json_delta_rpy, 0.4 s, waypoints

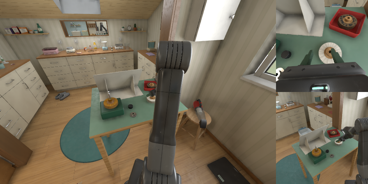R 631 151 87, 46 53 -72, 75 -66 -1, 62. Base. Camera -85 29 613, 78 26 -57, 32 -95 0

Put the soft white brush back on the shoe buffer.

{"arm": {"position": {"x": 20.9, "y": -23.9, "z": -9.4}, "rotation": {"roll": -0.2, "pitch": -0.2, "yaw": -3.5}}, "base": {"forward": 0.1, "left": -0.2, "turn_left": 0.0}}
